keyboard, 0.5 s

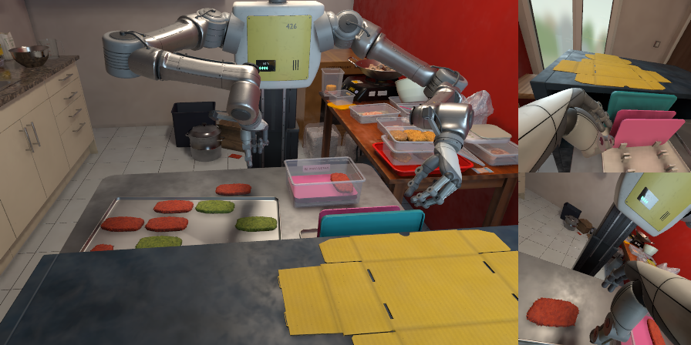R -23 486 982, 1 100 2, 28 -2 96, 77, tips 11 4 134, 26 98 136, 7 98 135, -11 43 71. L 368 473 734, -67 73 -12, -24 -6 97, 14, tips 16 -35 134, 25 -66 135, 7 -66 135, -11 -43 71. Base. Camera 614, 0 48 87, 100 1 0

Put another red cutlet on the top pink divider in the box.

R> a57 f21 w4 q18 L> a11 f16 s22 k12 q2 l1 x1
